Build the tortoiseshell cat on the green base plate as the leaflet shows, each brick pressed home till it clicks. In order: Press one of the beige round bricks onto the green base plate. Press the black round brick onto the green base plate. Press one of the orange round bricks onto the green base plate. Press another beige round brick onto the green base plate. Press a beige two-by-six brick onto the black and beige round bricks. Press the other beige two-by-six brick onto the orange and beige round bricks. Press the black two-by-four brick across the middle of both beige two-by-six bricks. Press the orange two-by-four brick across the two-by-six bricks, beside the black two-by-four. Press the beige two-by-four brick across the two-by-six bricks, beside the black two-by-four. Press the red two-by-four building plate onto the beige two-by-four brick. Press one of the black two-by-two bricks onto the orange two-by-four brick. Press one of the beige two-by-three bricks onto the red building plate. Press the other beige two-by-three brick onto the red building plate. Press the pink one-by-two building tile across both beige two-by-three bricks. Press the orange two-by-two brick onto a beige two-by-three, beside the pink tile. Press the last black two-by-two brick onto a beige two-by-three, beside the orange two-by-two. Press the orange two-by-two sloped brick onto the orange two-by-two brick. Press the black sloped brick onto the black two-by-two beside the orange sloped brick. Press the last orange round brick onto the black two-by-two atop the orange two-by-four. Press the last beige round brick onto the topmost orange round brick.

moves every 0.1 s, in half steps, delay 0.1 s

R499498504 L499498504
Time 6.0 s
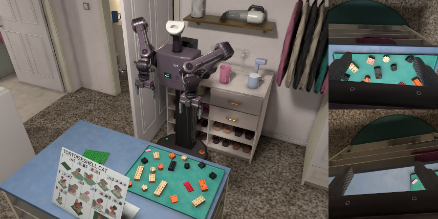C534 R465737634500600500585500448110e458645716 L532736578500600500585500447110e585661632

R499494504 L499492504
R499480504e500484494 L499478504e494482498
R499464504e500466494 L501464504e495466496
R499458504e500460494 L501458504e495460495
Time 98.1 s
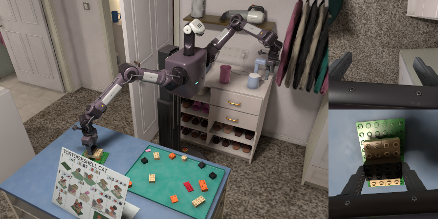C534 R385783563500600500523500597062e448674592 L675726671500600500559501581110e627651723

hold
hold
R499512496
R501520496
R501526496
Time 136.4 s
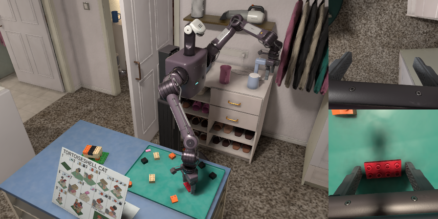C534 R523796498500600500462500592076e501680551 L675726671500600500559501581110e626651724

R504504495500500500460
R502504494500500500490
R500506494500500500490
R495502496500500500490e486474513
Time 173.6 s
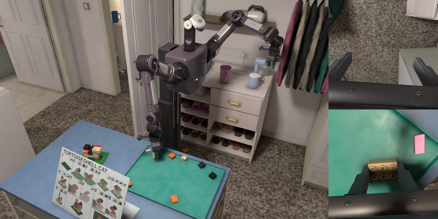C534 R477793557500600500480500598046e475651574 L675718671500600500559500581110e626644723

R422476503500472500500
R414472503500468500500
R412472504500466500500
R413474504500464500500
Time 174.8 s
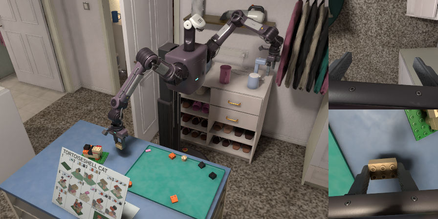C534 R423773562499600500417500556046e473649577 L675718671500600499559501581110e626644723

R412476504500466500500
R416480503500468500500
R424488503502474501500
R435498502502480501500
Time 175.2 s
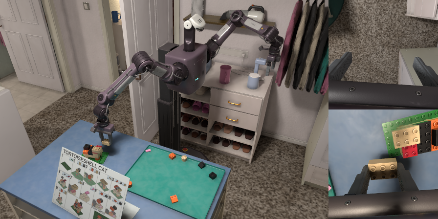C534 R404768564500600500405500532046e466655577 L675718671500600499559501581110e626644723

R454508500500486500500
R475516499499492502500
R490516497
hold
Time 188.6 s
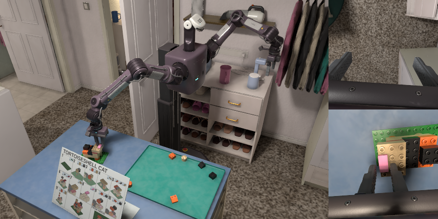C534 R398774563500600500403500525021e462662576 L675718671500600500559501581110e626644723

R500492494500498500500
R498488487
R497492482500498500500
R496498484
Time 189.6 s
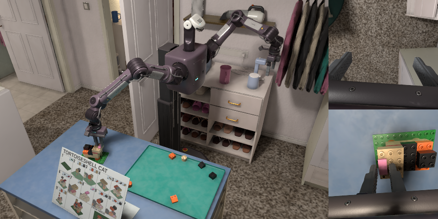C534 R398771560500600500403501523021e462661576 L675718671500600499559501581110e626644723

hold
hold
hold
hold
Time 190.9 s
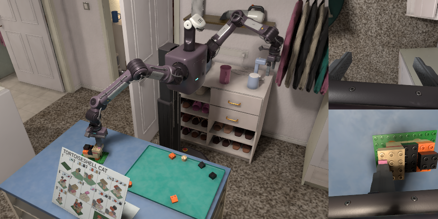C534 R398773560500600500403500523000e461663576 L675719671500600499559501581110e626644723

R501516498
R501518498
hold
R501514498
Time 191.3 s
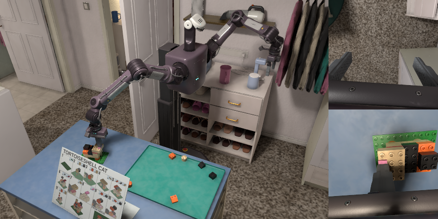C534 R398773560500600500403500523000e461663576 L675719671500600499559501581110e626644723

R501508496
R501504496
hold
R501504498
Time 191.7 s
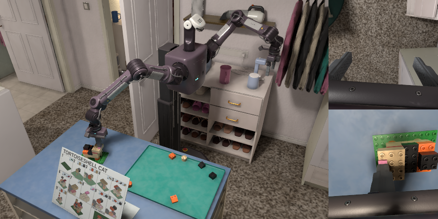C534 R398773560500600500403500523000e461663576 L675718671500600500559500581110e626644723

hold
hold
hold
R507492496500500500540
R520482495500502500540
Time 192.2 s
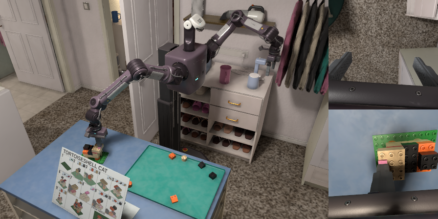C534 R398773560500600500403500523000e462662576 L675718671500600499559501581110e626644723

R541482495500506500540
R564488495500510500540
R583498492502512501540
R598508492502514501540
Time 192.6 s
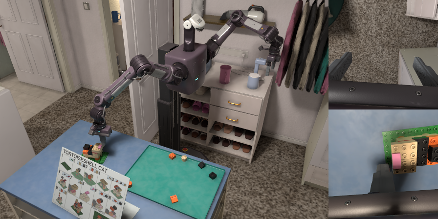C534 R409769559500600500404500529000e471653574 L675718671500600500559500581110e627644723

R602514494500516500540
R602516494500518500540
R602518494501518498530
R602518494501518498500e547468511
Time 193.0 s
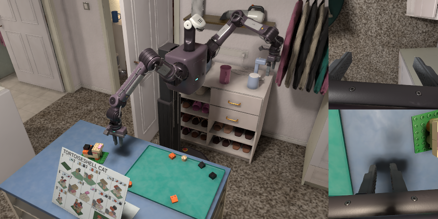C534 R429771559499600500408500539030e480647574 L675719671500600500559500581110e626644723

R600518493502518501500
R595516494502518501500
R566512494501512498500
R535508495501506498500
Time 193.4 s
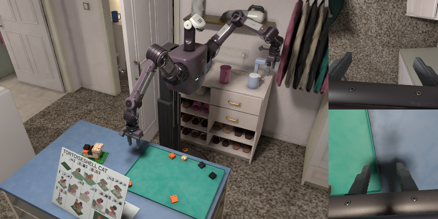C534 R453774558500600500415500553046e490642576 L675719671500600500559500581110e626644723

R520506497500504500500
R516506496500504500500
R518506495500504500500
R522508496
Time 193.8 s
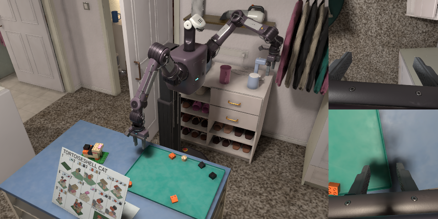C534 R457775558500600500417500555046e490641576 L675718671500600499559500581110e626644723

R520506495502504501500
R518506495e490482526
R518508495500504500500e438478564
R520508495e395486593
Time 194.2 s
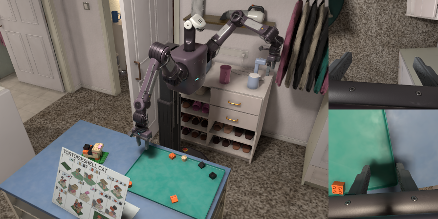C534 R462776557500600500418500558046e490640577 L675719671500600500559500581110e626644723

R546510499501508498500e408500582
R580514496502514501500e457502542
R600516491501516502500e491502508
R605518490502518501500e502502494
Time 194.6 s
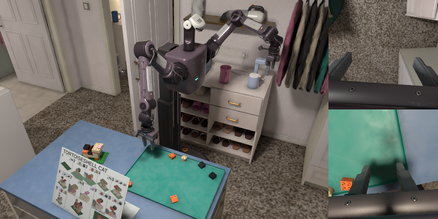C534 R473777557500600500422500563046e472642588 L674718671500600499559501581110e626644723

R598520492500516500500
R587522494500514500500
R572524496500510500500
R555526495500508500500
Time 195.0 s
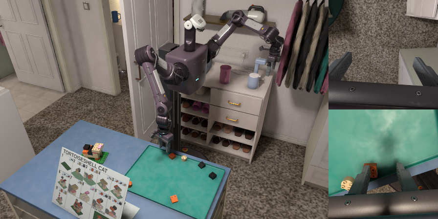C534 R495781556500600500431500572046e472647581 L675719671500600500559500581110e626644723

R539526494
R523524494500502500500
R509518496
R503510497
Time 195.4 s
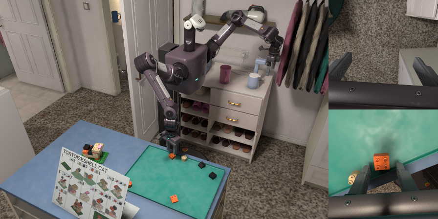C534 R504786556500600500434500575046e472654573 L675718671500600500559501581110e626644723

hold
hold
hold
hold
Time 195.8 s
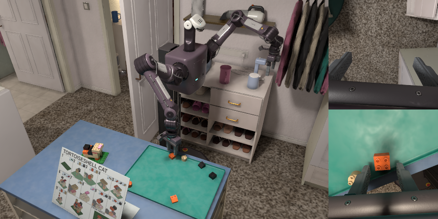C534 R504786556500600500434500575046e472654573 L675718671500600499559501581110e626644723

hold
R500504494
hold
hold
R504514495
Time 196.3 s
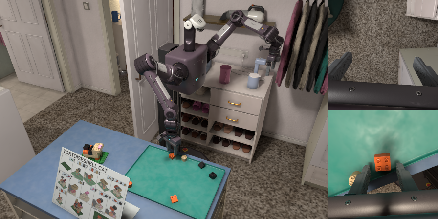C534 R504786556500600500434500575046e472654573 L675718671500600500559500581110e626644723

R504526495
R502534494
R501534496501500498500
R501526498
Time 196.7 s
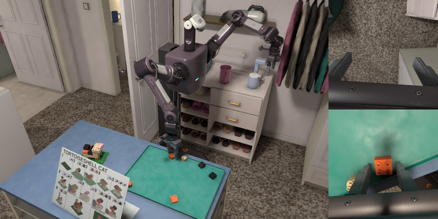C534 R504791555500600500434500575046e471658570 L675718671500600499559501581110e626644723

R501518498
R501512496
hold
hold
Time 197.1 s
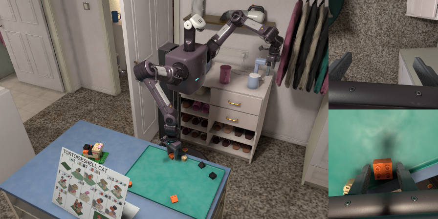C534 R504794555501600500434500575046e471661568 L675718671500600499559501581110e626644723

R501504496500500500460
R501504496500500500460
R501504496502500501460
hold
R501504496500500500460
R501504496500500500469
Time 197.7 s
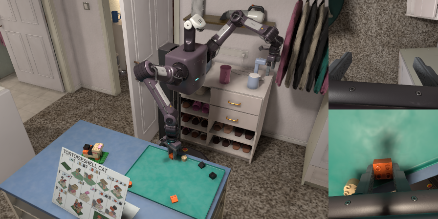C534 R504794555500600501434500575031e471661568 L675718671500600500559501581110e626644723

R499504496
R487500496500498500500
R472496496500496500500
R451490496500494500500
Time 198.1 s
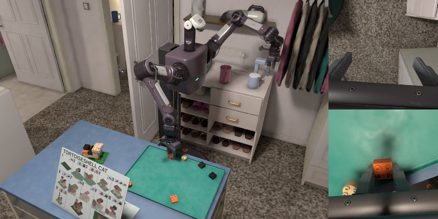C534 R502794555501600500433500575030e471660569 L675718671500600500559500581110e626644723

R434484498500490500500
R420480498500488500500
R409480499500486500500
R403478497500486500500
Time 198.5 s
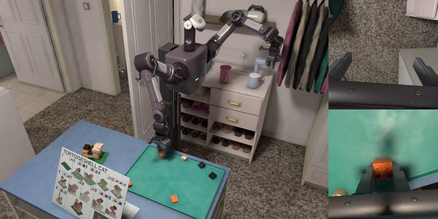C534 R486789556501600500428500569030e472652575 L675718671500600499559501581110e626644723

R404478495502486501500
R405478496501484502500
R403478497499482502500
R403478497500482500500
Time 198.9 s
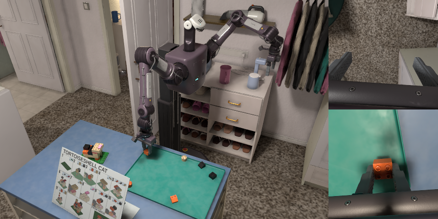C534 R462783556500600500419500559030e473645582 L675718671500600500559501581110e626644723

R405478498500484500500
R403478497499484502500
R403478497499482502500
R403478497502482501500
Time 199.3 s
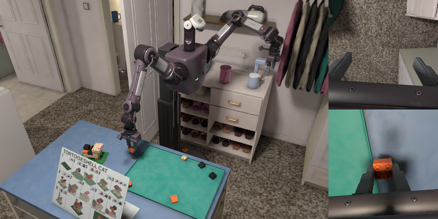C534 R440777556500600500412500547030e472645584 L675718671500600499559501581110e626644723

R405478498502484501500
R405478498500484500500
R403478497500484500500
R403478497500484500500
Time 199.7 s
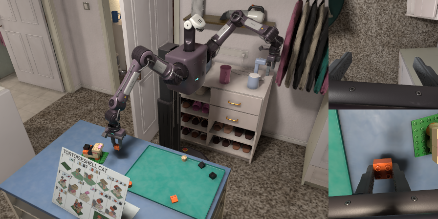C534 R419771556500600500407500536030e468649583 L675718671500600499559501581110e626644723

R405478498499486502500
R411484498499488502500
R421490498500490500500
R434500498502492501500
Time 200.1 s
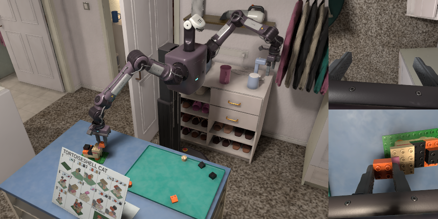C534 R399767557501600500404501526030e460655584 L675718671500600499559501581110e626644723

R447508497501494502500
R468514495499496502500
R485518496
hold
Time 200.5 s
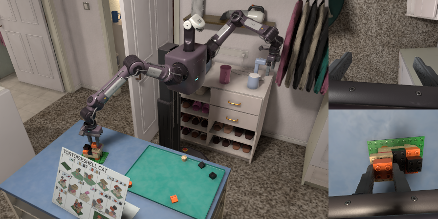C534 R391769557500600500403500523030e456661584 L675718671500600499559501581110e626644723

hold
hold
hold
R499504498
hold
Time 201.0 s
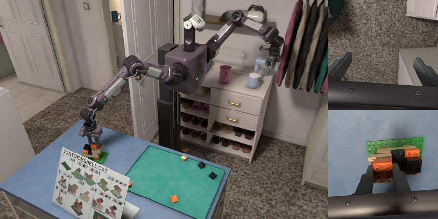C534 R391769557500600500403500523030e456661584 L675718671500600500559501581110e626644723

R499502498
R499502498
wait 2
R499510498501500498500
R498516499
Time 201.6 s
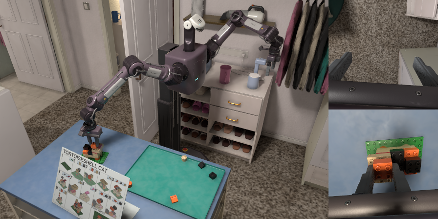C534 R391769557500600500403500523030e456661584 L675718671500600499559501581110e626644723

R498516499
R499514498
R501512496
R501508496
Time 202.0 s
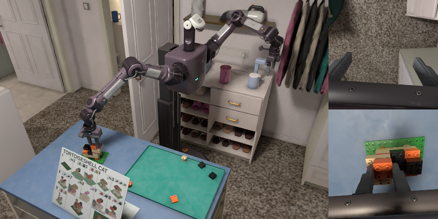C534 R391772558501600500403501524030e455663584 L675718671500600499559501581110e626644723

hold
hold
R501512496
R501516496
R501520496
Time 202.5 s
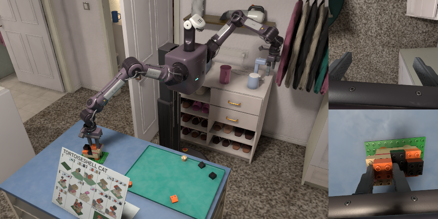C534 R391772558500600500403500524030e454663584 L675719671500600499559501581110e626644723

R503524497
R503524497
R503524497
hold
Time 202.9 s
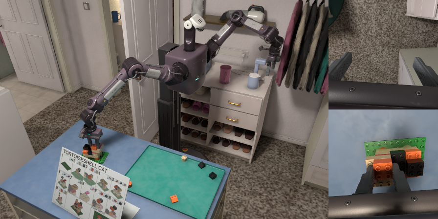C534 R391773558500600500403500524030e454664584 L675719671500600499559501581110e626644723

hold
R503516497
R501508496
R501506496
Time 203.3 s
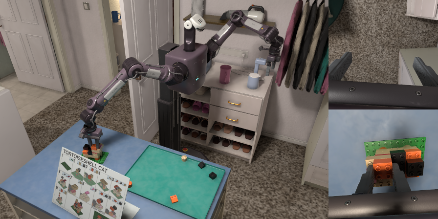C534 R391773558500600500403500524030e454664584 L675719671500600500559500581110e626644723

hold
hold
R501502496
hold
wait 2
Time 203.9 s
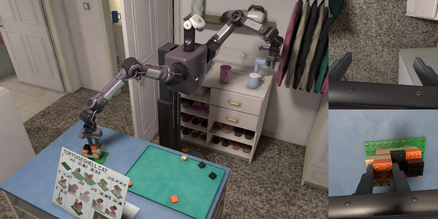C534 R391773557500600500403500524030e455663584 L675718671500600500559500581110e626644723

R501502498500500500516
hold
hold
hold
R499504496
